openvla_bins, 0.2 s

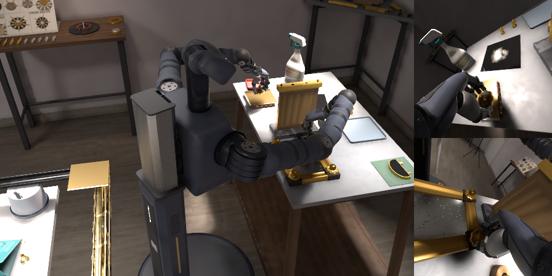R 448 -15 1798, 2 80 60, -91 -23 33, 20, tips 15 28 125, 21 64 126, 4 62 125, -12 61 121, -28 63 109. L 251 -228 2011, 2 80 60, -83 35 -43, 40, tips 15 -20 124, 21 -74 125, 4 -75 125, -12 -69 122, -28 -71 109. Base. Camera 1887, -2 -80 -60

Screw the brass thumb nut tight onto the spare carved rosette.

128 128 128 128 166 156 8 129 137 126 128 123 127 128 126 128 128 128 128 128 128 128 128 128 128 128 128 128 65 128 128 128 128 128 128 128 128 128 128 128 128 128 128 128 128 128 128
